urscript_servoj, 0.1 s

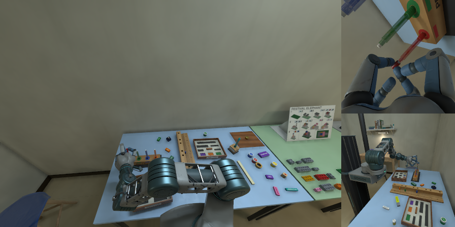R joints 29 -122 64 81 66 -2 -38, 489 421 917, 90 31 -31, -33 95 0, 3, tips 0 -25 157, 21 0 124, 0 -3 145, -21 0 125. Torso joints 583. Base. Camera 26 157 1568, 79 -6 -61, -8 -100 0
servoj([0.5103, -2.1257, 1.1131, 1.4207, 1.1471, -0.0420, -0.6637])
rq_move(251)
set_thumb([0.000, -0.025, 0.157])
set_index([0.021, 0.000, 0.124])
set_middle([0.000, -0.003, 0.145])
set_ring([-0.021, 0.000, 0.125])
set_torso([0.583])
set_base([0.000, 0.000, 0.0000])

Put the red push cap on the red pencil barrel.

servoj([0.4828, -2.0985, 1.0998, 1.4508, 1.1356, -0.0401, -0.6476])
rq_move(255)
set_thumb([0.000, -0.009, 0.149])
set_index([0.021, 0.000, 0.125])
set_middle([0.000, -0.015, 0.135])
set_torso([0.585])
set_base([0.000, 0.000, 0.0001])
